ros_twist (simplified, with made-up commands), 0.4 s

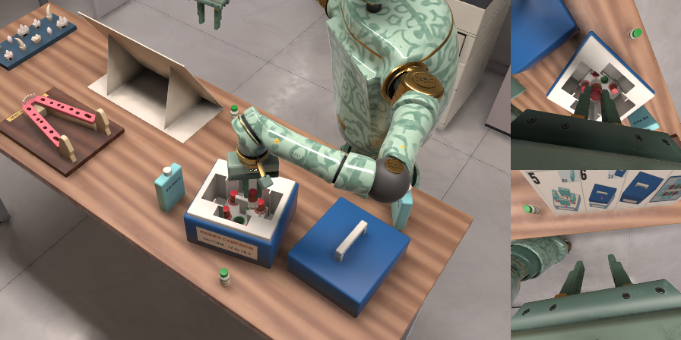R 468 -347 217, 5 -2 -100, 69 -73 5, 44. L 535 304 190, 0 -1 -100, 98 -21 0, 19. Base. Camera 782 1094 1215, -20 -63 -75, -95 30 0

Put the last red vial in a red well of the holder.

right_twist: {linear: {x: 0.000, y: 0.000, z: 0.000}, angular: {x: 0.00, y: 0.00, z: 0.00}}
right_gripper: {position: 0.044}
left_twist: {linear: {x: 0.002, y: -0.002, z: -0.074}, angular: {x: 0.01, y: -0.03, z: 0.00}}
left_gripper: {position: 0.013}
cmd_vel: {linear: {x: 0.000, y: 0.000}, angular: {z: 0.000}}
